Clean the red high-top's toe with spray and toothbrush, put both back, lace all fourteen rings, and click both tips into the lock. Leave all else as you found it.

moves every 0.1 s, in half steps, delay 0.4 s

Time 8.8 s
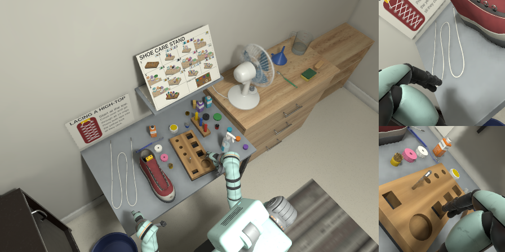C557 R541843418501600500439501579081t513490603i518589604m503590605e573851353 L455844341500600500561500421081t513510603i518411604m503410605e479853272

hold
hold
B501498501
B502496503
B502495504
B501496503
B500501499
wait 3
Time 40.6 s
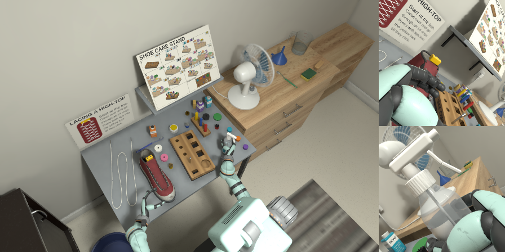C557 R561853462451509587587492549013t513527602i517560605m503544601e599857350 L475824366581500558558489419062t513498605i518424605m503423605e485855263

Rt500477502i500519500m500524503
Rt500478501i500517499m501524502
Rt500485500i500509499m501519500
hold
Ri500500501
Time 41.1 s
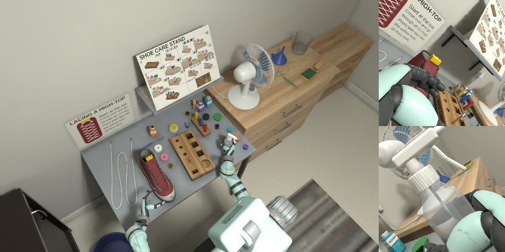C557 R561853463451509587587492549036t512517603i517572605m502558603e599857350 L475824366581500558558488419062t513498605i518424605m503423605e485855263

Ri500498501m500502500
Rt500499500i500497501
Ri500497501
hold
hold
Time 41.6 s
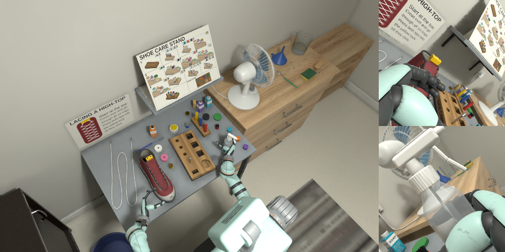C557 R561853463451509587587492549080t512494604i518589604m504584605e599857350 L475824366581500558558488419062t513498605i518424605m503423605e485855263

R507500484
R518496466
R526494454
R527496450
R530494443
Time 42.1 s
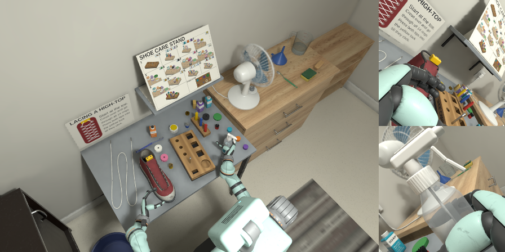C557 R561853463451509587587492549080t512493604i517585606m504585605e599857350 L475824366581500558558488419062t513498605i518424605m503423605e485855263

R534490436e532498443
R523480440499494494500e540496454
R499466453499484486500e544494475
R483458465499478482500e550494496
R476456470496474480500
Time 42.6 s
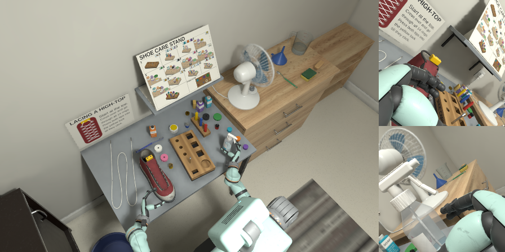C557 R568852450451509587587493549080t512493604i517585606m503585605e604858337 L475824366581500558558488419062t513498605i518424605m503423605e485855263

R474456470496472478500
R472454469498472478500
R479466476499478484500
R492486489
hold
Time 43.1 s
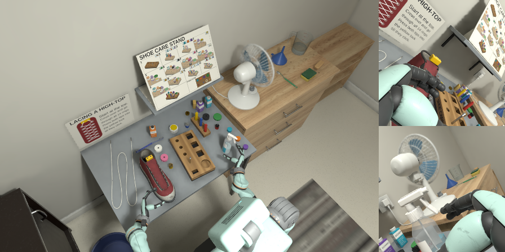C557 R567842438441518578577484562080t512493604i517585606m503585605e617857331 L475824366581500558558488419062t513498605i518424605m503423605e485855263

hold
R500502498500500500500
Rt500501500i500502499m500499500 Lm500501500
R485496497499492494500t500507500i500497499m500494500 L499502496t500495500i500506500m500506500
R462490495497480484500t500513500i500491500m500488500e522490553 L495502495t500489500i500512500m500512500
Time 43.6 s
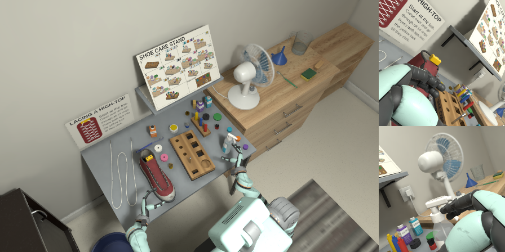C557 R562836433432527568564477573080t512493604i517585606m503585605e626855336 L475824366581500558558488419062t513498605i518424605m503423605e485855263

R448488494496474478500t500512500m500488500e526484570 L493502493t500489500i500512500m500512500
R446488494495472476500t500512500i500490499m500488500 L493502493t500490500i500511500m500511500
R446486494495470476500t500513500i500490500m500488500 L493502493t500491500i500505500m500505500
R446484492495470476500t500513500i500489500m500488500 L494500491t500497500i500504500m500504500
R444484493495472476500t500510500i500488500m500490500 L494500491t500497500
R444486493495472476500t500503500i500490500m500495500e492470585 L493502493t500497499i500504499m500502500
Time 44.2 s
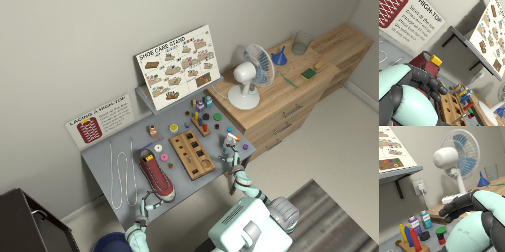C557 R555834432428536559552472581060t512504605i517577606m504575605e629853345 L474824366581500558558489419044t513490605i518433605m503433605e484855263

R444486493496470478500t500503500i500494500m500497500e491464587 L491502494t501488497i500509498m500505499
R444484495496470478500t501503499i500498499 L492502491t500499500i500499500m500500501
R444484495495472476500t501512497i500493498m500495499 L494502491i500497501m500499501
R444486493495472476500t500503500i500497500m500499500 L495500493m500498500
R440496493495470476500t501509498i500492499m500497499 L495500495
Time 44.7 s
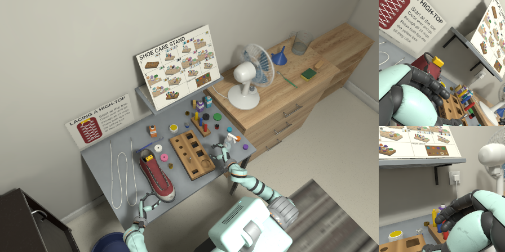C557 R539831430425555537522468592029t512519605i517561605m504560605e629847366 L472824364581500558558488419030t513482605i518440605m503440605e483854261

R432510495493470477500t500495501i500503501m500502500 L495502495
R426522494493472477500
R424530495496472478500m500502501
R424532495496470478500
R424534495496472478500
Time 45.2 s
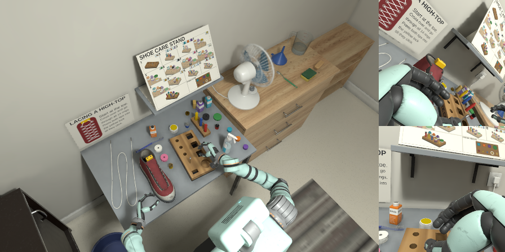C557 R523828428432572514488470595017t513526603i517554605m504556605e622837386 L470824363581500558558488419028t513481605i518440605m503441605e482854260

R421534493496472478500
R419534493495472476500
R419534493495472476500
R421534493496472478500
R442524493497480484500
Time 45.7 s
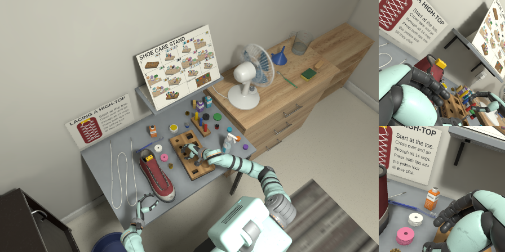C557 R502837427449586494458481588024t513521604i517558605m504558605e605829397 L470824363581500558558488419028t513481605i518440605m503441605e482854260

R475510495
R497502496500498500500
hold
hold
hold
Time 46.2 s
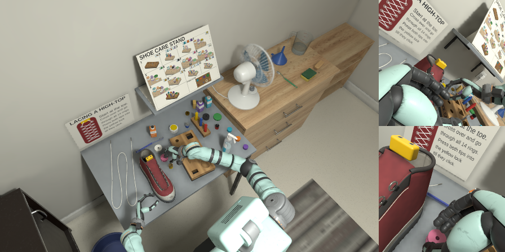C557 R482846425471594480434496575024t513521604i517558605m504558605e583821401 L470824363581500558558488419028t513481605i518440605m503441605e482854260

hold
R500502500 L500500500
R500502500
R500502498
L502502498
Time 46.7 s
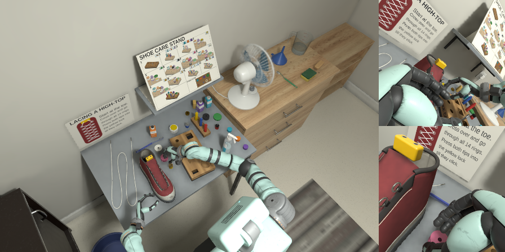C557 R482846425471594480433496575024t513521604i517558605m504558605e582821401 L470824363581500558558488419028t513481605i518440605m503441605e482854260

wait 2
B501500500
B502500500
B504499500
B505499500
B506500499
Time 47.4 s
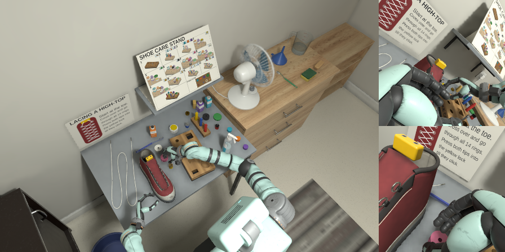C557 R482846425471594480433496575024t513521604i517558605m504558605e582821401 L470824363581500558558488419028t513481605i518440605m503441605e482854260

B507499499
B508499499
B509499500
B509499500
B509499500
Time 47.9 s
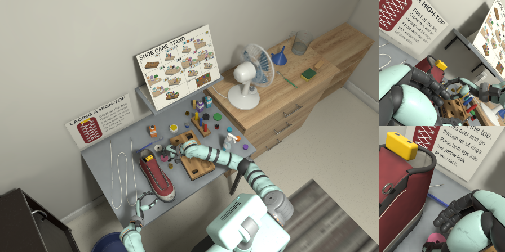C557 R481846428471593479434496575024t513521604i517558605m504558605e581821403 L469824366581500558558488419028t513481605i518440605m503441605e480854262

B495501499
B487502498
B490501501
hold
hold
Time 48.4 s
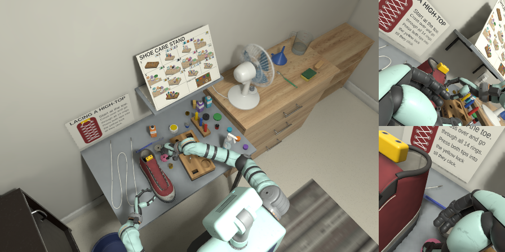C557 R478846431471593480433496574024t513521604i517558605m504558605e579821407 L467823368581500559558489420028t513481605i518440606m503441605e479854264

hold
hold
hold
hold
hold
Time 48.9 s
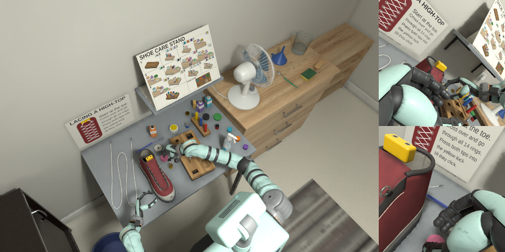C557 R480846428471593480434496575024t513521604i517558605m504558605e581821404 L468824366581500558558488419028t513481605i518440606m503441605e480854262

hold
hold
hold
hold
hold
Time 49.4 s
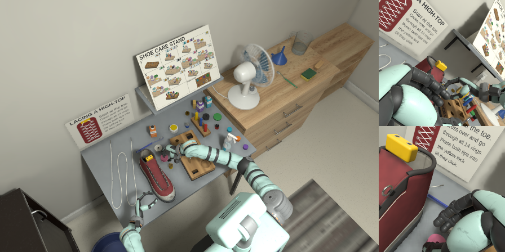C557 R480846427471594480433496575024t513521604i517558605m504558605e581821403 L469824365581500558558489419028t513481605i518440606m503441605e480854261

hold
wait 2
B497500500
B495500500
B495501500
B496501500
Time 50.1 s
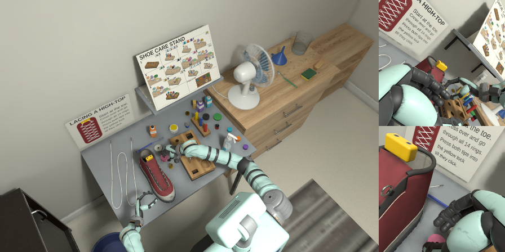C557 R480846428471594480433496575024t513521604i517558605m504558605e581821403 L468824365581500558558488419028t513481605i518440606m503441605e480854262

B501499500
hold
hold
hold
hold
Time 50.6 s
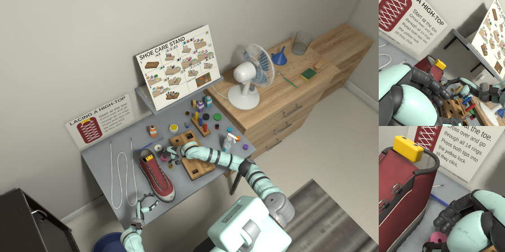C557 R482845425471594480433495574024t513521604i517558605m504558605e582821402 L470823362581500558558489419028t513481605i518440606m503441605e481854260

hold
hold
Re501478514
Re506454529
R500500498e506442533
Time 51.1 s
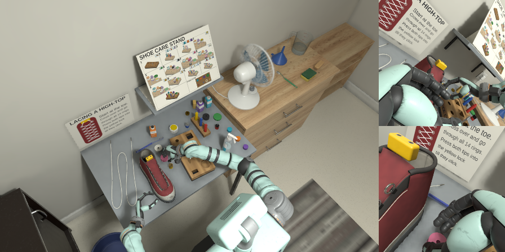C557 R481846427471594479433496574024t513521604i517558605m504558605e581821403 L469824364581500558558488419028t513481605i518440606m503441605e481854261

Re504438530
Re501436526
Re498446519
R501500496
hold
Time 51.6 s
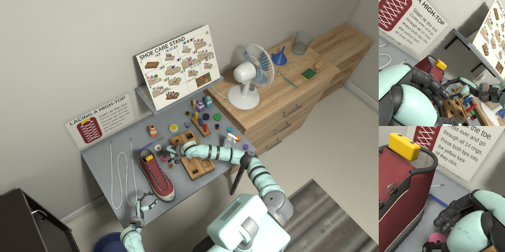C557 R481846427471594480434496575024t513521604i517558605m504558605e583813407 L469824364581500558558488419028t513481605i518440606m503441605e481854261

hold
hold
B500496501
B500483503
B499468506
B498460509
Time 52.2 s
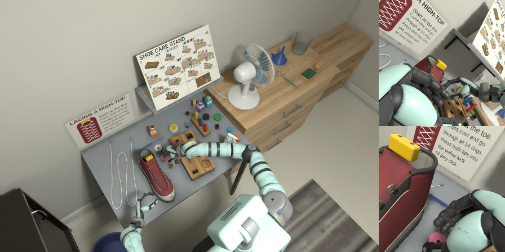C557 R481846427471594480434496575024t513521604i517558605m504558605e584803411 L469824364581500558558488419028t513481605i518440606m503441605e481854261

B499460508
B499469506
B500485503
B506496502
B518500504
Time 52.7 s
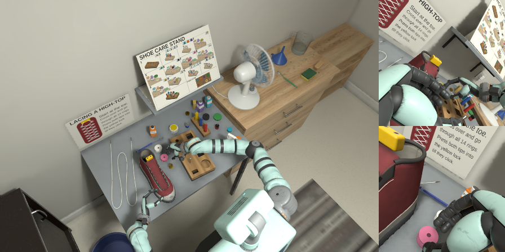C557 R488846432472594479432496573024t513521604i517558605m504558605e592803419 L477824370580500560559488420028t513481605i518440606m503441605e491854267

B532499507
B544497509
B550497510
B552497511
B549497510
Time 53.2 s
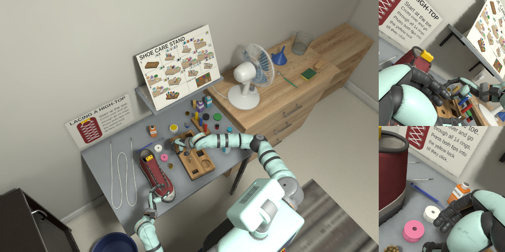C557 R490845438472594479431495572024t513521604i517558605m504558605e593803427 L481823375579500561561489421028t513481605i518440606m503441605e496854273

B541497508
B529498506
R506498491 B516499503
hold
hold
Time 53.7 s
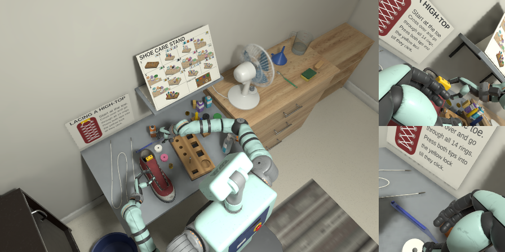C557 R469846457473594478428496570024t513521604i517558605m504558605e577802449 L462824394577500564564488424028t513481605i518440606m503441605e483854289

hold
R502504498
hold
hold
hold
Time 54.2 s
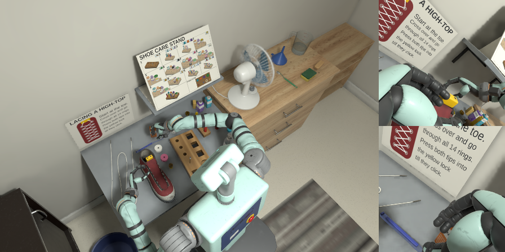C557 R464846462473594478428495569024t513521604i517558605m504558605e571802456 L457823398576500565564489424028t513481605i518440606m503441605e478854294

hold
R488518492500504500500
R472538493500506500500
R466544492500508500500
R466544492500508500500 L502500500
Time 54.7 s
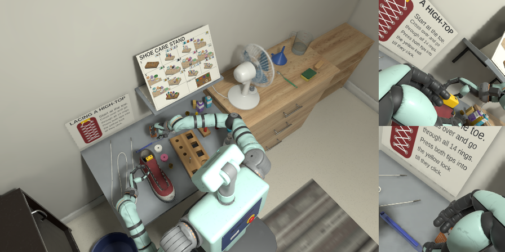C557 R463846462473594477428496569024t513521604i517558605m504558605e570802456 L456824399576500565564488424028t513481605i518440606m503441605e478854295

R469544490500508500500
R473544489500508500500 L504500497
R482544489
R491542487
R497540486
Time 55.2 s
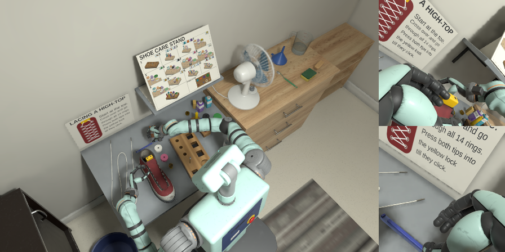C557 R456855461472593478431496573024t513521604i517558605m504558605e562808452 L457824399576500565564488424028t513481605i518440606m503441605e478854295

R498534488
R498526490
R502520489
R504510491
hold
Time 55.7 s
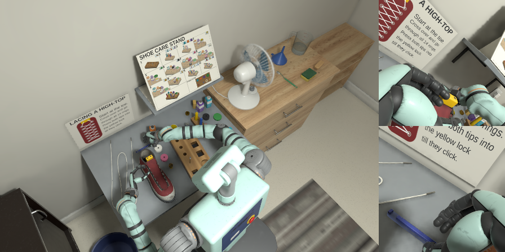C557 R450867459471593479434496575024t513521604i517558605m504558605e555814445 L457824399576500565564488424028t513481605i518440606m503441605e478854295

hold
hold
hold
hold
R509500494
hold
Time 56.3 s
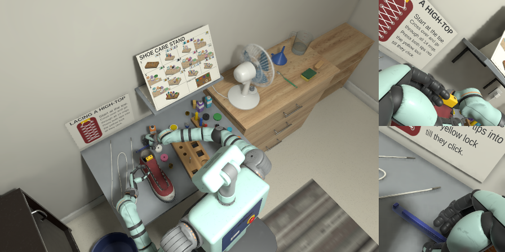C557 R448871459471593480434496575024t513521604i517558605m504558605e553816443 L457824399576500565564488424028t513481605i518440606m503441605e478854295

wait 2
Rt500504500i500495500m500495500
hold
Ri500495500m500494500
Rt500503501i500495500m500494500
Rt500503501i500495500m500495500
Rt500504500i500494500m500494500
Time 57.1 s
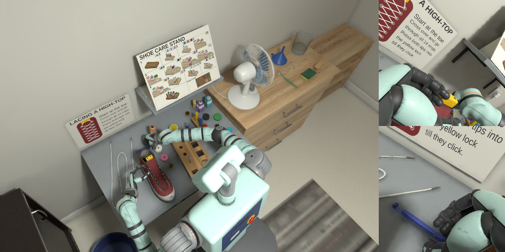C557 R449871459471593480434496575021t513523604i517556605m504556606e553816443 L457823399576500565564488424028t513481605i518440606m503441605e478854295

Rt499506500i500494500m500494500
Rt499503500i500497500m500494500
Rt500503499i500497499m500499499
Rt501511496i500493497m500497498
Rt502519493i499488495m500495497
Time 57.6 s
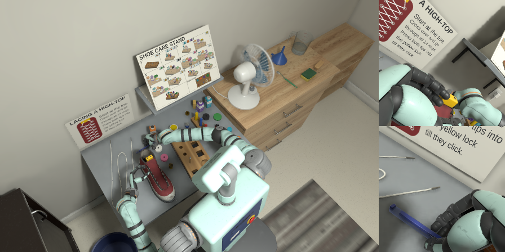C557 R449871459471593480434496575009t513527605i517549606m504548606e553816444 L457824399576500565564488424028t513481605i518440606m503441605e478854295

Rt502523490i499485493m500493496
hold
Rt502522491i500485493m501492496
hold
Rt501516495i499489496m500495498
Ri497490496
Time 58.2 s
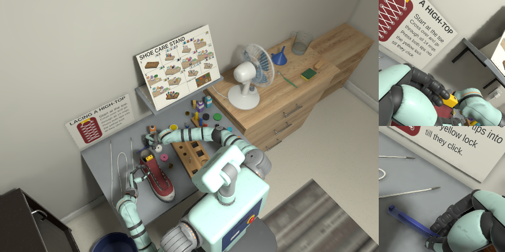C557 R449871459471593480434496575006t513529604i517547606m503546605e553816444 L457824399576500565564488424028t513481605i518440606m503441605e478854295

R507490493t502517494
R507474493
R511456496
R520444500
R529434503t502518493m501494497e501466518
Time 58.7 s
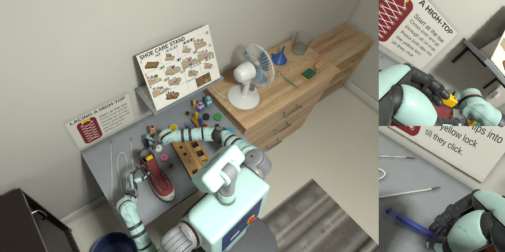C557 R449871459471593480434496575006t513528605i518546605m503546605e553816443 L457823399576500565564488424028t513481605i518440606m503441605e478854295

R535428503t503520493i499488495m501493497e509460523
R544430504t503522491i499486494m501492496
R554432504
R564436502t503522491
R569438501
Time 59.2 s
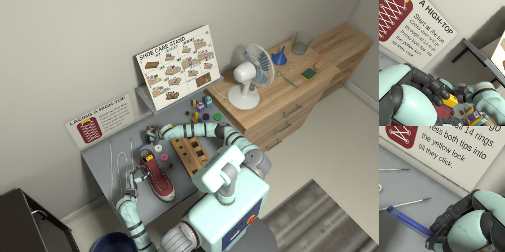C557 R452858460471593480434495575006t513528605i517546605m503546605e558810449 L457823399576500565564489424028t513481605i518440606m503441605e478854295

R557454499
R528480497
hold
Rt502516494i500489495m500494497
hold
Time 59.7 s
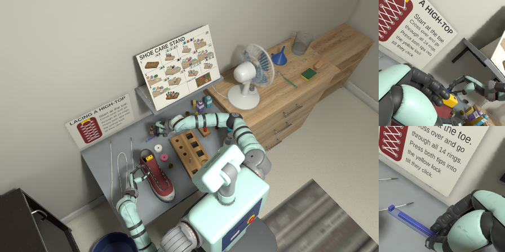C557 R467839462470593480434495575005t513529605i517547606m504546605e573801457 L457823399576500565564488424028t513481605i518440606m503441605e478854295

hold
Rt501516494i500489496
R505498495
hold
hold
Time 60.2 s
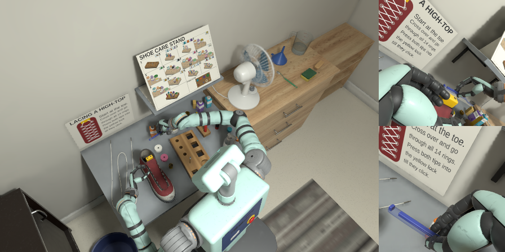C557 R470837462471593479434496575006t513529605i517547605m503546605e576799458 L457824399576500565564488424028t513481605i518440606m503441605e478854295

hold
B497500499
B486501497
B471503493
R510492488502500502500 B458504490
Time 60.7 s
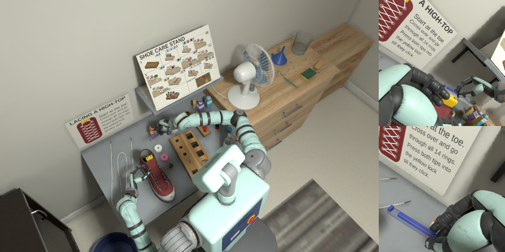C557 R470837462471593479434496575006t513528605i518547606m503546605e576799458 L457824399576500565564488424028t513481605i518440606m503441605e478854295

R511490486 B449505488
B445506488
B446506488
B452505489
B462503492
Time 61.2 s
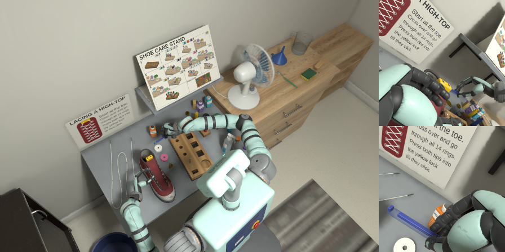C557 R479837455470593480435496576006t513528605i518546606m503546605e586799448 L465824392577500563563488423028t513481605i518440606m503441605e485854287

B474502495
B488501497
hold
hold
hold
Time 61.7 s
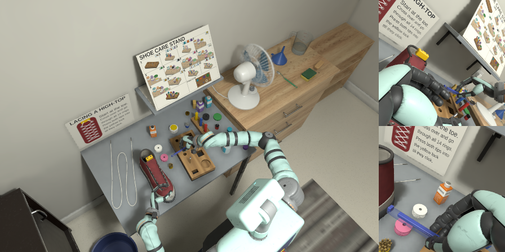C557 R503835435469593482439495579006t513528605i518546606m503546605e605799425 L486822373580501560560490420028t513481605i518440606m503441605e498854270

hold
hold
hold
hold
hold
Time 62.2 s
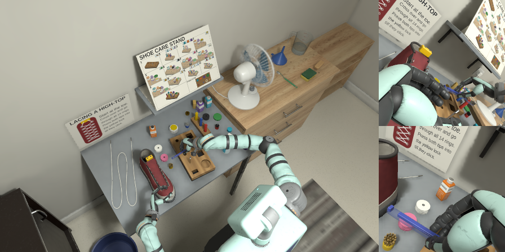C557 R502837434470593481439496579006t513528605i518546606m503546605e606800422 L485824373580500560559488420028t513481605i518440606m503441605e499854269

hold
R502486481490504512500 L502504502501502494500
R503470463480506522500 L502510502502504487500
R502468457478506525500t502518493 L503510504501506485500
R500468459478508525500t502520493i499487495 L503512504501506485500
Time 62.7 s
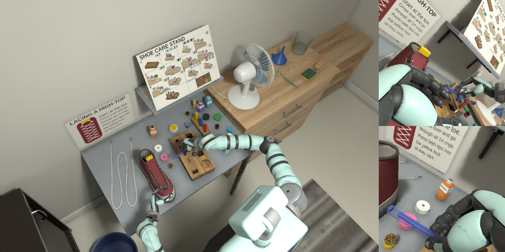C557 R503837433470594482439496579006t513528605i518546606m503546605e606800422 L485824372580500560559488420028t513481605i518440606m503441605e499854269

R498470460476508525500t502522492i499486494m500493497 L501512504501504485500
R498470460477508527500t502522491i499485493m501492496 L501512506501504485500
R498470460477508527500 L503512506501506485500
R500472457477506527500t502520492i499486494m501493496 L503510504501506485500
R499472455477506527500t502522491i499485494m500492496 L501510504501504485500
